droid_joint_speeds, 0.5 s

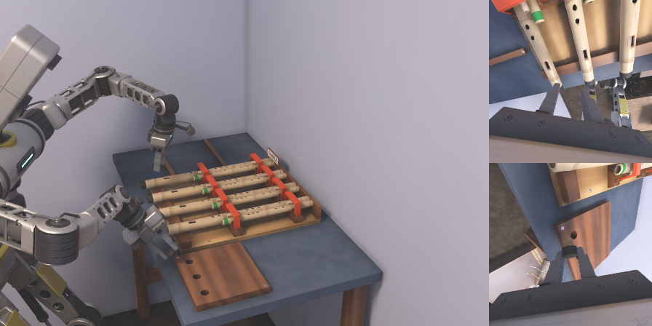R joints 91 31 -104 115 -133 72 -15, 483 -62 78, 59 9 -80, 75 31 59, 26. L joints 114 60 -113 103 -74 95 34, 399 307 148, -17 2 -98, -10 -100 0, 40. Torso joints 356. Base. Camera 744 -1320 988, -4 89 -45, 100 4 0

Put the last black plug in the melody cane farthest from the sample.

[-0.53, -0.29, 0.37, 0.26, -0.42, 0.42, 1.87, 0.87, 0.00, 0.00, 0.00, 0.00, 0.00, -0.01, 0.00, 0.64, 0.003, 0.000, 0.000, 0.000]
